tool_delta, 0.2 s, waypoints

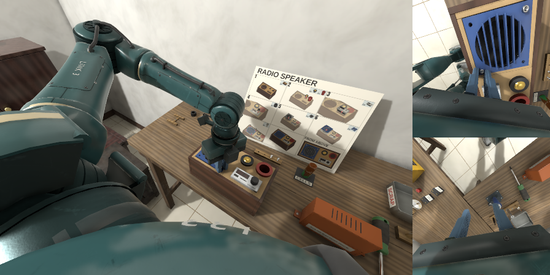R 531 257 -102, 0 100 1, -52 -1 85, 49. L 47 405 277, 1 100 0, 89 -1 45, 13. Base. Head 37 45. Camera 1320, 0 71 71, 100 0 0

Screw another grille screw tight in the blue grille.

R500500500 L501503500500500443500 B500500500
